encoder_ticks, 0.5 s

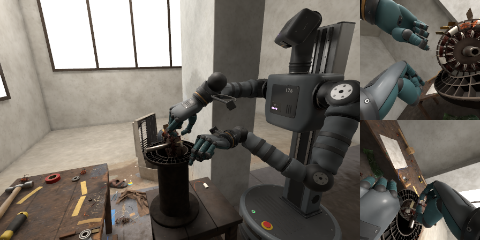R joints 88 7 -74 77 39 -92 41, 571 1 719, 18 -35 -92, 96 26 9, 8, tips 17 30 107, 18 61 109, 7 44 68, -10 41 60, -22 40 55. L joints 29 12 -49 107 -48 -78 64, 551 81 655, 73 23 -64, -61 -19 -77, 0, tips 21 -44 80, 18 -47 124, 6 -44 75, -10 -40 66, -22 -39 60. Torso joints 396. Camera 732 533 935, -29 -92 -28, -95 31 -3
3052,2122,1204,2924,2486,999,2512,8,17,30,107,18,61,109,7,44,68,-10,41,60,-22,40,55,2383,2188,1485,3265,1498,1158,2775,0,21,-44,80,18,-47,124,6,-44,75,-10,-40,66,-22,-39,60,396

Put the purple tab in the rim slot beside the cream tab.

3057,2104,1179,2901,2475,977,2496,5,17,31,106,19,57,107,7,44,68,-10,41,60,-21,40,55,2383,2189,1486,3266,1499,1159,2775,0,22,-44,80,17,-47,124,6,-44,75,-10,-40,66,-22,-39,59,396
